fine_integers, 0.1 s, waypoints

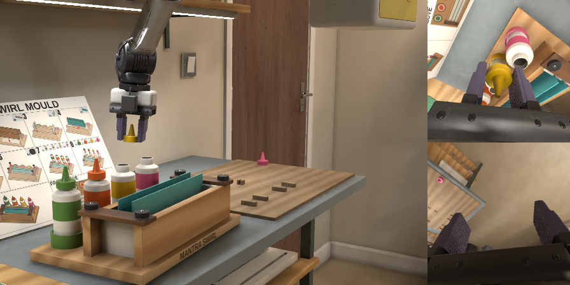R 250 -500 536, 0 0 -100, -49 -87 0, 94. L 312 548 194, 6 6 -100, -86 -51 -8, 35. Base. Camera -618 1446 388, 60 -78 -16, -79 -61 0
24975,-50031,53600,30386,-7952,5,9400,31193,54790,19438,-26651,15108,-382,3485,0,0,0

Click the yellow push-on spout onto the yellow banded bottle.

24929,-49991,53537,30447,-7988,92,9400,27102,61146,19791,-28498,13199,-72,2673,1,8,-2
